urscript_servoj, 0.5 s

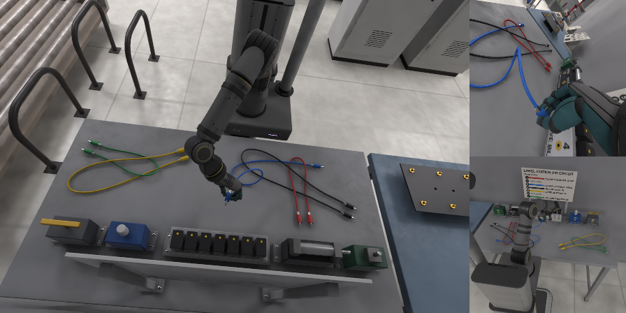R joints 5 30 -20 94 53 68 -128, 505 -56 97, 15 -4 -99, 23 97 0, 10, tips 12 28 104, 19 50 105, 5 51 105. Torso joints 538. Base. Camera 804 -96 825, -52 6 -85, -7 99 11
servoj([0.0917, 0.5191, -0.3456, 1.6402, 0.9175, 1.1820, -2.2304])
rq_move(223)
set_thumb([0.012, 0.028, 0.104])
set_index([0.019, 0.050, 0.105])
set_middle([0.005, 0.051, 0.105])
set_torso([0.538])
set_base([0.000, 0.000, 0.0000])

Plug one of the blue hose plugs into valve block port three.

servoj([0.1115, 0.7601, -0.2801, 1.3378, 0.8743, 1.3183, -2.2841])
rq_move(255)
set_thumb([0.013, 0.046, 0.097])
set_index([0.018, 0.039, 0.102])
set_middle([0.004, 0.042, 0.101])
